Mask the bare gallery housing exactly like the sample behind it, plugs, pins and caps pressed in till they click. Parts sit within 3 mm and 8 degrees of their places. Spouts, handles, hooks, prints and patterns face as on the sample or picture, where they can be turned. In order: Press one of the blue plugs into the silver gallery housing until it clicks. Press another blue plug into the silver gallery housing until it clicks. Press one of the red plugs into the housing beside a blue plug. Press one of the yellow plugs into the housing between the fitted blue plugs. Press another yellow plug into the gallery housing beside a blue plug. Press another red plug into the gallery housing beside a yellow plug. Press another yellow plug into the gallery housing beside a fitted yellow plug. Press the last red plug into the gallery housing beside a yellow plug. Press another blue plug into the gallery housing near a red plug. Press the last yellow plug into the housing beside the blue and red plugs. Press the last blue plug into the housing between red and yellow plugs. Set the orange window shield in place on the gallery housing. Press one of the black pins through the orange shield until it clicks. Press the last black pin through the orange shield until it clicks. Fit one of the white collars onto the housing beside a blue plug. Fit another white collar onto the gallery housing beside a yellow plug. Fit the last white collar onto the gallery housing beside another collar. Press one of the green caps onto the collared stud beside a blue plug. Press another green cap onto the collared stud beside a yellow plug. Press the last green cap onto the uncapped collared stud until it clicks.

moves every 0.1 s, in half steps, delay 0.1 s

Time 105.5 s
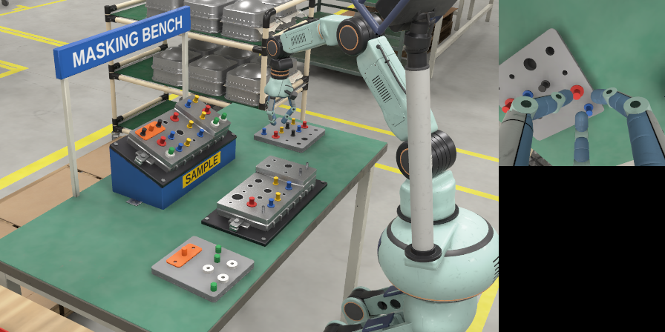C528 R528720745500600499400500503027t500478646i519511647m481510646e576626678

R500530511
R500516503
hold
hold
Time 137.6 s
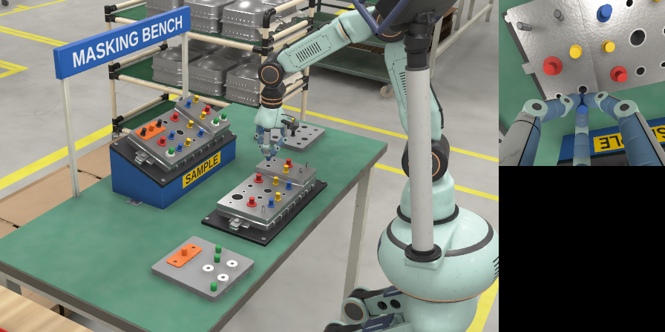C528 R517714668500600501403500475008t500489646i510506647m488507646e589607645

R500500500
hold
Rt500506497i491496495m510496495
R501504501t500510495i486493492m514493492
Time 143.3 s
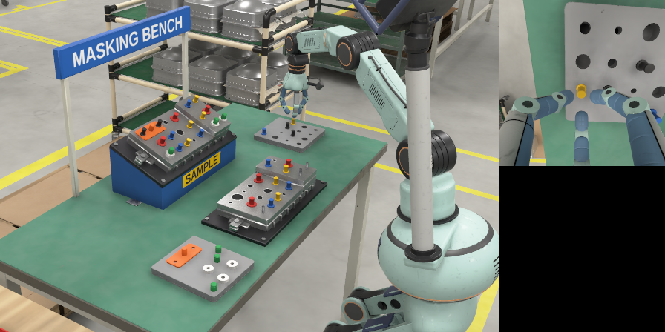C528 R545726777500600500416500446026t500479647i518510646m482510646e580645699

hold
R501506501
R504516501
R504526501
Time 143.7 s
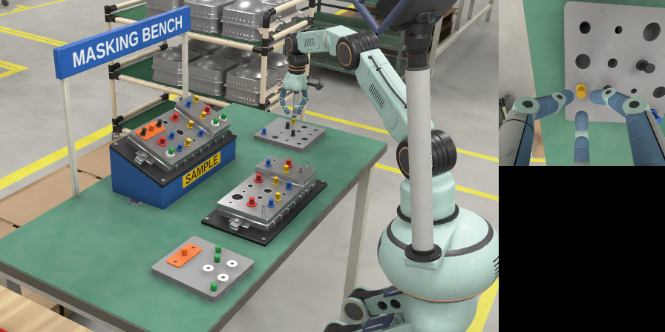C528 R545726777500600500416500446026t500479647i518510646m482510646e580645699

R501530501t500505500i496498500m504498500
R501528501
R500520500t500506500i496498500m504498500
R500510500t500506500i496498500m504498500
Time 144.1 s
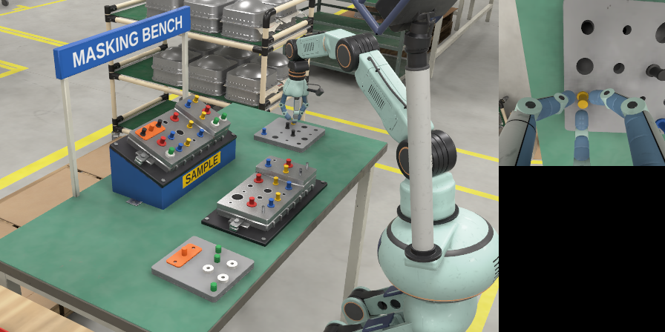C528 R546732777500600500416500446020t500483647i516509647m484509647e580647701

Rt500505500i496498500m504498500
Rt500506500i496498500m504498500
Rt500506500i496497500m505497500
Rt500502498i497498498m503498498
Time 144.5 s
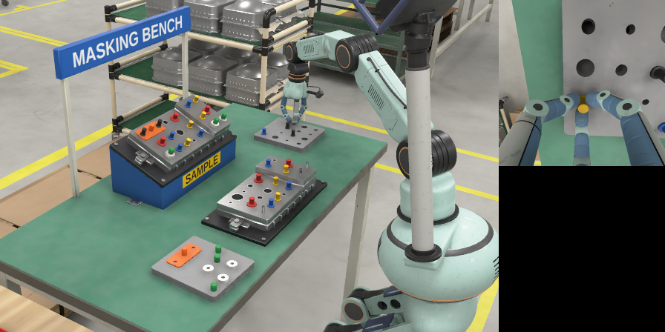C528 R546733777500600500416500446010t500489647i512507647m488507647e580647701

R500498500t500505496i493496495m507496495
R500488500t500508495i489493493m511494493
R499472499
R499448493t500508496
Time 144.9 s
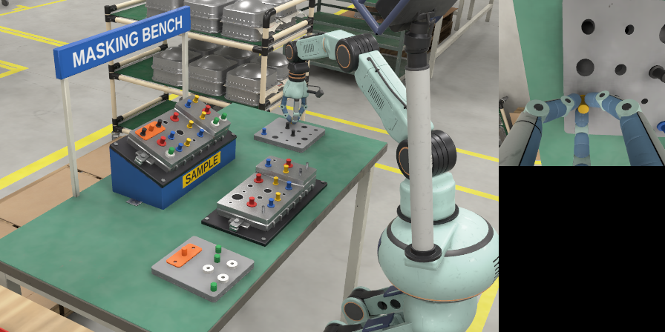C528 R546731777500600500416500446008t500490646i511506646m489506646e580646700

R497430483i489494494
R493424462500498500500
R487428439
R481444419499496499500
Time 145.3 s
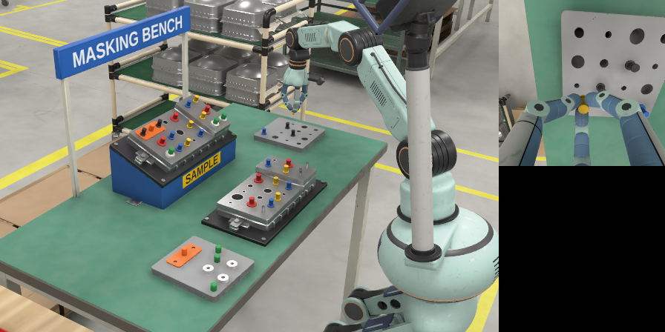C528 R544716771500600501416500446007t500490646i511506646m489506646e581635692

R478462408
R477478401499496501500
R477490398499496501500
R477496395
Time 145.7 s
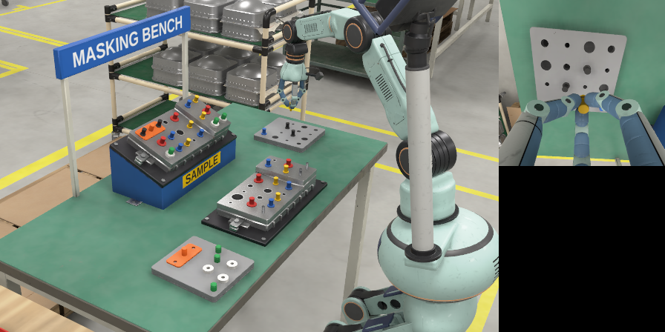C528 R540709753500600501417500444007t500490646i511506646m489506646e582624680

R477500398499496499500
R477500398
R476500397500496500500
R477500398500496500500
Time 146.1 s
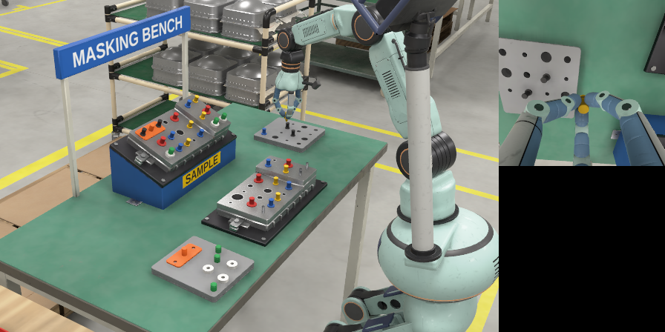C528 R535709730500600501419500442007t500490646i511506646m489506646e584615666

R477500398497496500500
R477500398497496500500
R477502398
R476504397499496499500
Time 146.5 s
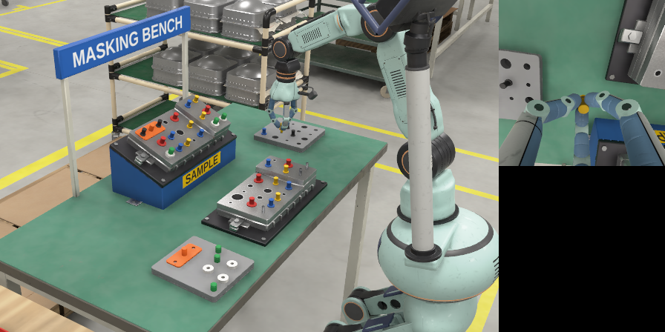C528 R529709704500600501421500439007t500490646i511506646m489506646e589608652

R477506401
R480510410499498501500
R483514421499498501500
R489518449
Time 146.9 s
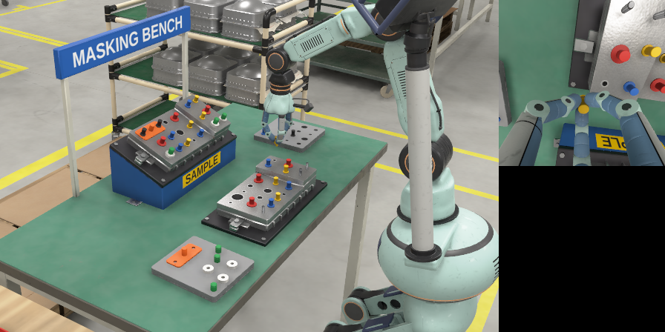C528 R524711685500600501422501438007t500490646i511506646m489506646e591607648

R493520473
R497512489
R500504497
hold
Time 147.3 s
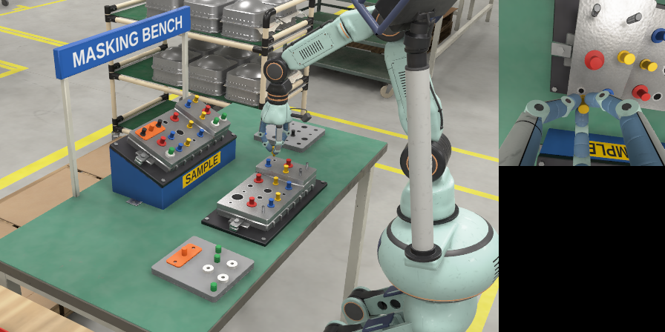C528 R522714678500600501422500437007t500490646i511506646m489506646e590607646

hold
R501504504t500512493i484491490m516492490
R504510507t500515491i479489486m521490487
R504512504t500515491
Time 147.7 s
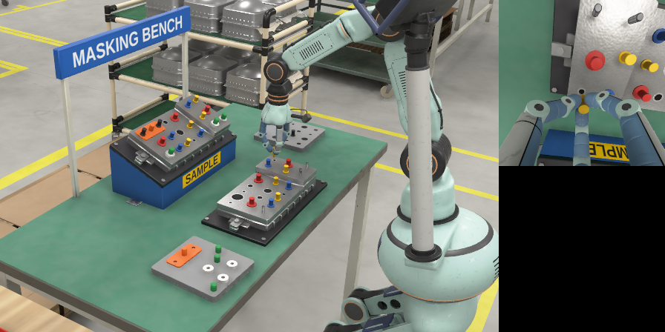C528 R523715678500600500422500437007t500491646i511506646m489506646e590607647

R501512501i479488486
R500514500m520490487
R500518500
R500522500
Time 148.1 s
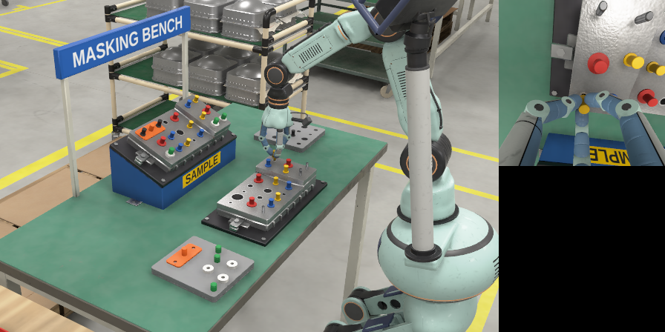C528 R523718679500600500422500437006t500491645i511506646m490506646e589607647

R500524500
R500528500
R500532500t500515492i480488487m519489487
R500528500
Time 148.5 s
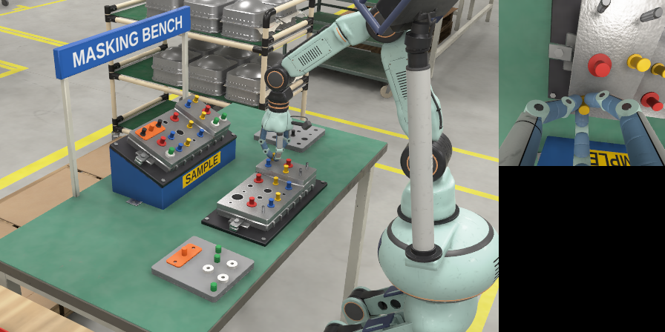C528 R523721679499600500422500437006t500492645i511506645m490506645e587608648

hold
R500516500
R500510500
R500502500
R500498500
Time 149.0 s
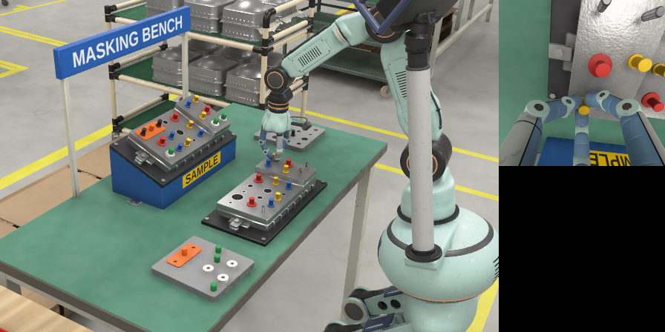C528 R523721679499600500422500437006t500491645i511506645m490506645e587608648

R500498500
R500498500
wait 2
Rt500508496i489494494m510494494
R500500500t500500499i499500500m501500500
Rt500498500i502501500m498501500
Rt500496500i503502500m497502500
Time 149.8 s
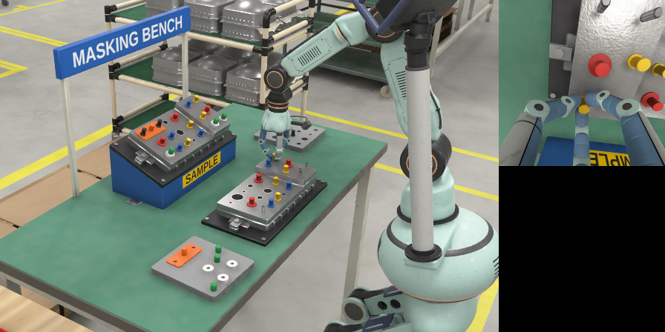C528 R523720679500600500422500437010t500489646i513507646m488507646e587608648

Rt500492500i505503500m495503500
Rt500492500i505503500m495503500
Rt500495500i502501500m498502500
Rm499501501
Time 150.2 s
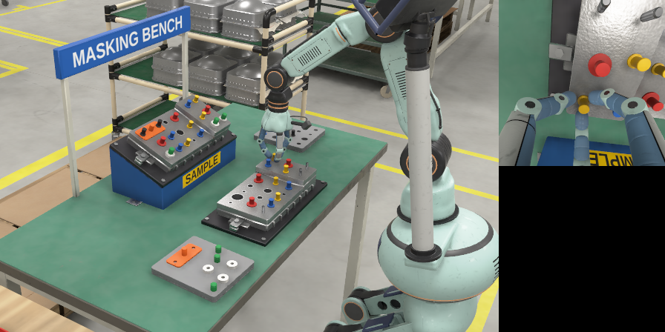C528 R523720679500600500422500437022t500482646i517509646m484509646e587608648

Rm500500501
hold
R500494500
R500482500t500500501
R500468503
R501458510i500500501
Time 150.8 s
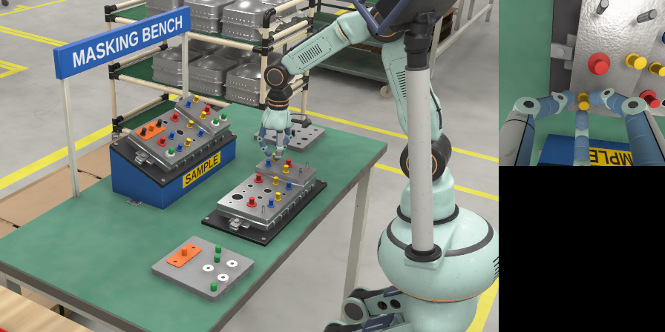C528 R523718679500600500422500437022t500481647i517509646m484510647e588608648

R502460530500502500500t500498500i502501501m498501500
R500468557500504500500
R502480581500508500500i501501500
R502490595500510500500
